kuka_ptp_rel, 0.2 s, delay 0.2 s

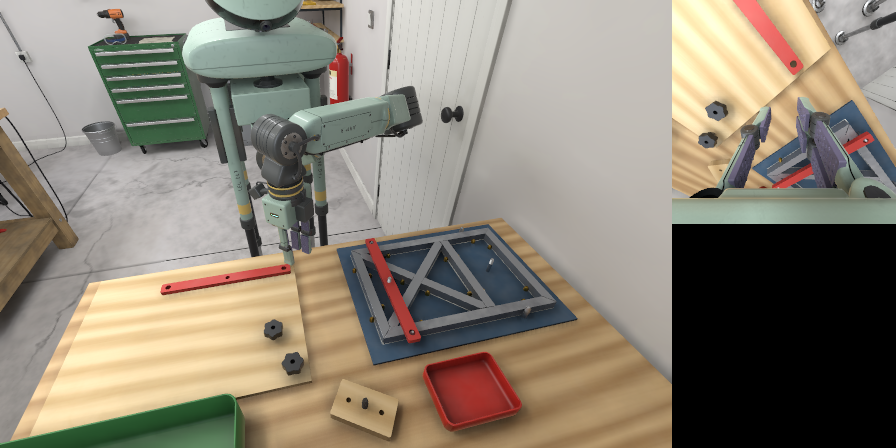R joints -62 113 69 119 60 96 72, 596 -29 967, 0 1 -100, -70 71 1, 33. Torso joints 589. Base. Camera 1090 -77 1428, -75 21 -63, 28 96 -2

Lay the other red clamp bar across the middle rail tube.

PTP_REL {A1 8.44, A2 -0.26, A3 0.40, A4 0.59, A5 0.17, A6 -0.40, A7 -21.79}
GRIP(33.5)
